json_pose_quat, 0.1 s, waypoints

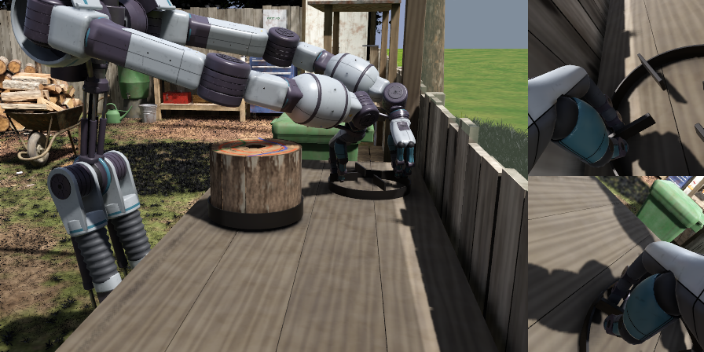R 660 285 900, 0 0 -100, -53 85 0, 13, tips 22 41 153, 30 76 154, 6 72 154. L 831 390 902, 0 0 -100, -52 85 0, 6, tips 22 -42 153, 30 -69 156, 6 -69 155. Base. Camera 1059 -1359 1344, -36 90 -26, 93 37 -1
{"right": {"position": [0.660, 0.285, 0.900], "rotation": [0.000, -0.275, 0.961, -0.001], "gripper": 0.013, "thumb": [0.022, 0.041, 0.153], "index": [0.030, 0.076, 0.154], "middle": [0.006, 0.072, 0.154]}, "left": {"position": [0.831, 0.390, 0.902], "rotation": [0.000, -0.272, 0.962, 0.000], "gripper": 0.006, "thumb": [0.022, -0.042, 0.153], "index": [0.030, -0.069, 0.156], "middle": [0.006, -0.069, 0.155]}, "base": [0.000, 0.000, 0.000]}

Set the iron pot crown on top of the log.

{"right": {"position": [0.660, 0.285, 0.901], "gripper": 0.008, "thumb": [0.022, 0.044, 0.153], "index": [0.030, 0.073, 0.154], "middle": [0.006, 0.069, 0.154]}, "left": {"position": [0.830, 0.392, 0.903], "gripper": 0.001, "thumb": [0.021, -0.046, 0.153], "index": [0.029, -0.067, 0.155], "middle": [0.006, -0.064, 0.155]}}
